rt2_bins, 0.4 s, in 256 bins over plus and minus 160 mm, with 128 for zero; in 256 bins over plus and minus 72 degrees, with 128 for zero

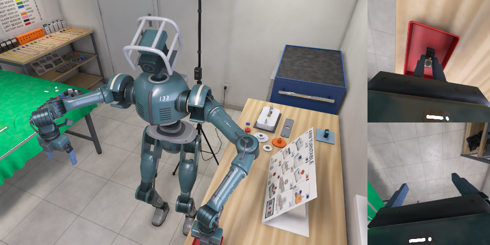R 487 -252 312, 0 0 -100, 0 100 0, 110. L 519 374 45, -1 0 -100, 3 100 0, 19. Base. Camera 989 476 1037, -74 -28 -61, -33 94 -3

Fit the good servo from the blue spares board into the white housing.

0 128 128 128 128 128 128 0 128 128 130 128 128 128 179 128 128 128
